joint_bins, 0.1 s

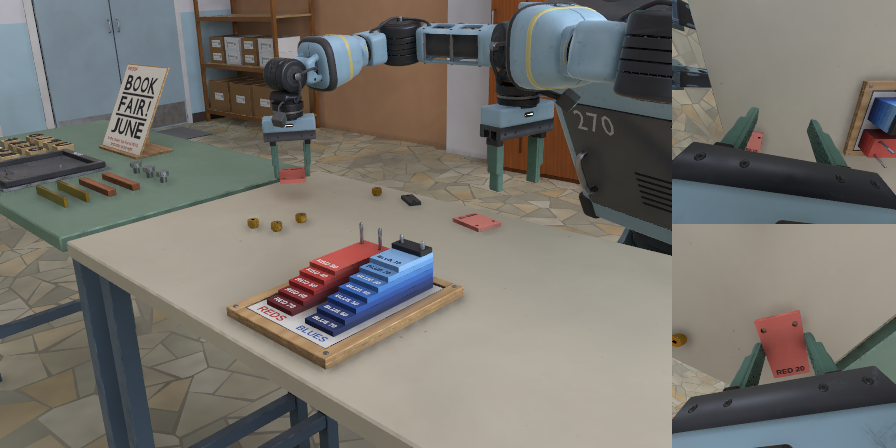R joints 122 63 -106 79 -86 82 -56, 535 -488 60, -1 -2 -100, 95 -32 0, 55. L joints 124 18 -90 122 99 -88 20, 334 18 133, -1 0 -100, 99 11 -1, 69. Torso joints 424. Base. Camera 994 852 434, -36 -87 -33, -92 40 -5

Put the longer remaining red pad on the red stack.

131 121 129 132 131 131 115 93 128 128 128 128 128 128 128 161 128 128 128 128
